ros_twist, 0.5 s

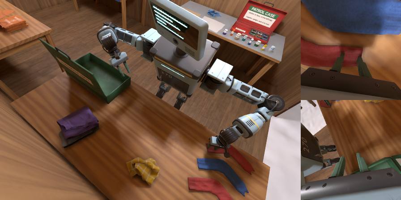R 328 -251 265, -1 58 -82, 94 -26 -19, 35. L 298 479 15, 0 0 -100, 41 -91 0, 39. Base. Camera 846 219 941, -53 -26 -81, -57 81 11

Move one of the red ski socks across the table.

right_twist: {linear: {x: 0.000, y: 0.000, z: 0.000}, angular: {x: 0.00, y: 0.00, z: 0.00}}
right_gripper: {position: 0.035}
left_twist: {linear: {x: 0.000, y: 0.000, z: -0.006}, angular: {x: 0.00, y: 0.01, z: 0.00}}
left_gripper: {position: 0.032}
cmd_vel: {linear: {x: 0.000, y: 0.000}, angular: {z: 0.000}}
